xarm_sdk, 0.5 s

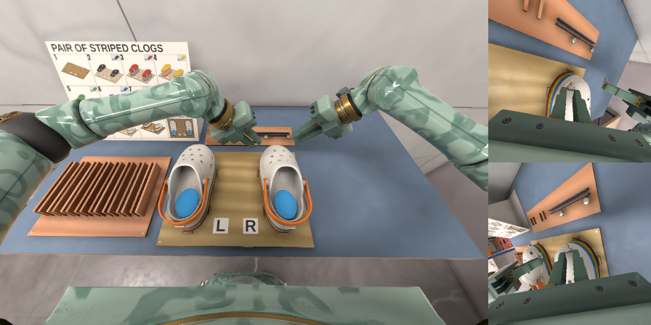R 518 -161 108, 12 60 -79, -7 -79 -61, 13. L 499 -29 106, 12 -60 -79, 6 -79 61, 13. Base. Head 0 55. Camera 180 0 457, 57 0 -82, 0 -100 0
right.set_servo_cartesian([518.1, -161.0, 108.4, -142.2, -3.2, -7.2])
right.set_gripper_position(100)
left.set_servo_cartesian([499.2, -28.7, 105.8, 142.5, -3.4, 6.6])
left.set_gripper_position(100)
base.move(0.0, 0.0, 0.0)
head.move(0.0, 55.0)

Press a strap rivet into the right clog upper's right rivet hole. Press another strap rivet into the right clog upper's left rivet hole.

right.set_servo_cartesian([457.6, -171.8, 126.2, -150.3, -25.2, 26.3])
right.set_gripper_position(74)
left.set_servo_cartesian([447.2, -24.0, 122.8, 150.8, -24.9, -27.1])
left.set_gripper_position(76)
